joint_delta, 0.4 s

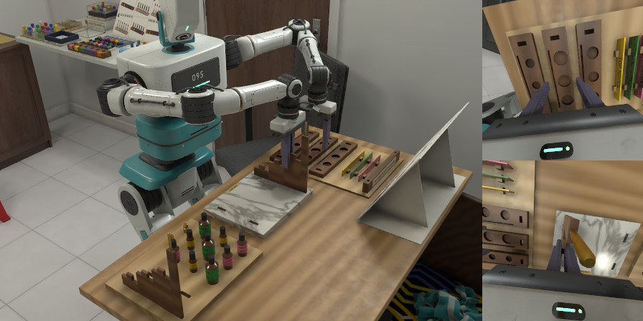R joints 97 -5 -96 76 -81 86 -104, 425 100 107, 0 0 -100, 8 -100 0, 8. L joints 110 76 -120 122 89 -79 138, 363 346 52, 0 0 -100, 100 7 0, 69. Torso joints 344. Base. Camera 1242 -1005 922, -58 64 -51, 75 66 -3

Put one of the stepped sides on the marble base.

R499500499500500499500514 B500500500
